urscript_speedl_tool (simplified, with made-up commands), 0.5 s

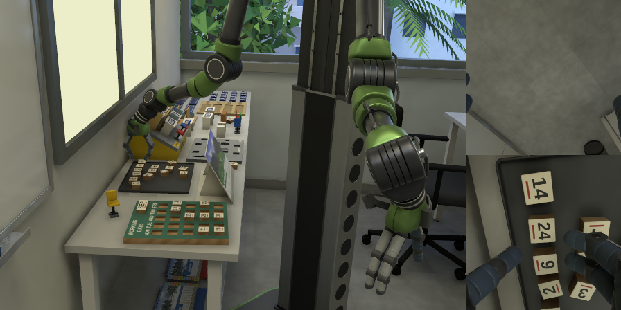R -352 652 1822, 0 100 -1, 100 0 0, 38, tips 0 -28 145, 12 27 147, -12 27 147. L 318 485 777, 0 100 0, 74 0 67, 126, tips 0 75 145, 12 -74 147, -12 -74 147. Base. Camera 720, 1 33 94, 100 -3 0

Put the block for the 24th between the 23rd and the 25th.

right: speedl(in_tool([0.003, 0.000, 0.007, 0.00, 0.00, 0.01]), a=5)
right: rq_move(178)
right: set_thumb([0.000, 0.000, 0.000])
right: set_index([0.000, 0.000, 0.000])
right: set_middle([0.000, 0.000, 0.000])
left: speedl(in_tool([-0.001, 0.000, 0.000, 0.00, 0.00, 0.00]), a=5)
left: rq_move(0)
left: set_thumb([0.000, 0.000, 0.000])
left: set_index([0.000, 0.000, 0.000])
left: set_middle([0.000, 0.000, 0.000])
set_base([0.000, 0.000, 0.000])
